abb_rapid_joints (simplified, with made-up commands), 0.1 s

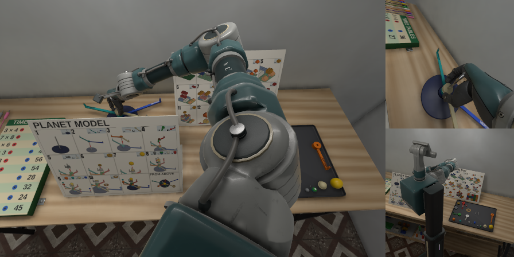R joints 62 63 -92 86 42 -32 77, 594 -342 67, 9 21 -97, 93 -36 1, 27, tips 15 26 124, 24 66 125, 6 69 125, -10 43 56, -22 42 51. Torso joints 747. Base. Head -62 58. Camera 86 -66 694, 25 -47 -85, -88 -47 0
MoveAbsJ [62.2,63.3,-92.3,86.0,41.5,-32.4,77.2], v10, fine, tool0;
g_MoveTo 26.8;
Set_thumb [14.6,25.8,123.9];
Set_index [24.5,66.5,125.2];
Set_middle [5.7,68.9,124.6];
Set_ring [-10.0,42.7,55.8];
Set_little [-21.7,41.6,51.2];
Set_torso [747.2];
Set_base [0.0,0.0,0.0];
Set_head [-62.0,57.9];

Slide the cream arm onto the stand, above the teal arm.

MoveAbsJ [62.3,63.3,-92.3,86.0,41.5,-32.5,77.2], v10, fine, tool0;
g_MoveTo 30.7;
Set_thumb [14.6,24.0,124.1];
Set_index [24.5,69.1,125.2];
Set_middle [5.7,70.4,124.6];
Set_ring [-10.1,42.6,55.8];
Set_little [-21.2,41.2,51.6];
